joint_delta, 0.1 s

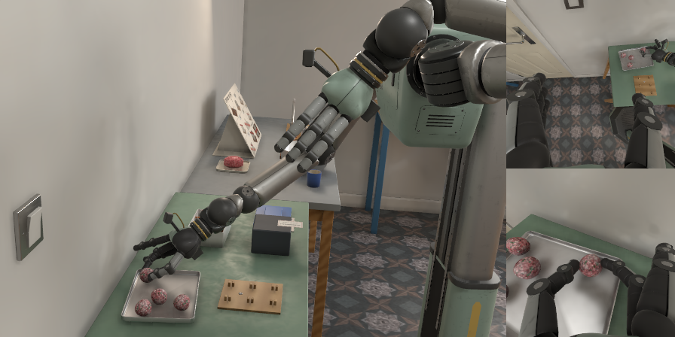R joints 26 11 -54 64 3 -24 125, 680 12 36, 75 34 -57, 41 -91 0, 31, tips 0 -26 145, 23 96 135, 0 23 146, -23 96 135. L joints 68 121 -40 143 -64 14 -157, 379 437 495, 60 -5 -80, -22 -97 -11, 126, tips 0 76 145, 23 -74 147, 0 -74 147, -23 -74 147. Torso joints 931. Base. Camera 492 1367 754, -4 -95 -31, -100 3 5

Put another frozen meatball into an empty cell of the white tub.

R502521498548490467513485t500507498i500494504m500489497r500494504 L500500504500498502501500 T499 B500500500
